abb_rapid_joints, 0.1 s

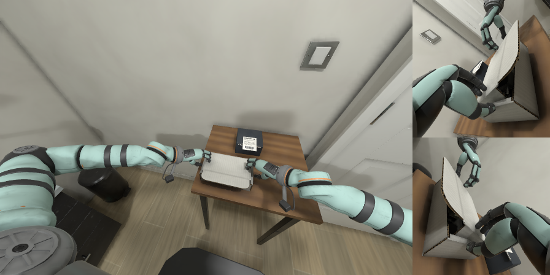R joints 52 57 -62 119 44 -34 36, 466 -48 875, 28 30 -91, 46 79 40, 27, tips 13 19 104, 18 58 105, 4 59 105. L joints 48 74 -62 122 47 -18 28, 460 146 874, 30 -29 -91, -49 77 -40, 25, tips 13 -22 104, 17 -60 106, 4 -59 105. Torso joints 227. Base. Camera 151 25 1353, 67 23 -71, 28 -96 -4
T_ROB_R: MoveAbsJ [52.4,56.6,-61.8,119.1,44.5,-33.6,35.6], vmax, fine, tool0;
T_ROB_R: g_MoveTo 27.5;
T_ROB_R: Set_thumb [12.8,18.9,104.5];
T_ROB_R: Set_index [17.8,58.5,105.1];
T_ROB_R: Set_middle [3.6,59.4,105.2];
T_ROB_L: MoveAbsJ [47.9,74.3,-62.5,122.0,46.7,-17.5,27.8], vmax, fine, tool0;
T_ROB_L: g_MoveTo 25.4;
T_ROB_L: Set_thumb [13.2,-21.5,104.3];
T_ROB_L: Set_index [17.1,-60.4,105.5];
T_ROB_L: Set_middle [3.5,-58.8,104.7];
Set_torso [226.9];
Set_base [0.0,0.0,0.0];

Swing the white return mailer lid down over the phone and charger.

T_ROB_R: MoveAbsJ [65.1,59.0,-73.3,115.1,62.0,-29.2,25.9], vmax, fine, tool0;
T_ROB_R: g_MoveTo 28.2;
T_ROB_R: Set_thumb [12.6,19.2,104.6];
T_ROB_R: Set_index [17.8,59.5,105.0];
T_ROB_R: Set_middle [3.4,59.2,105.1];
T_ROB_L: MoveAbsJ [73.1,76.6,-90.1,118.2,71.6,-8.8,8.4], vmax, fine, tool0;
T_ROB_L: g_MoveTo 28.2;
T_ROB_L: Set_thumb [13.1,-19.5,104.7];
T_ROB_L: Set_index [17.2,-59.5,105.5];
T_ROB_L: Set_middle [3.5,-59.7,104.9];
Set_base [0.0,-0.1,0.0];
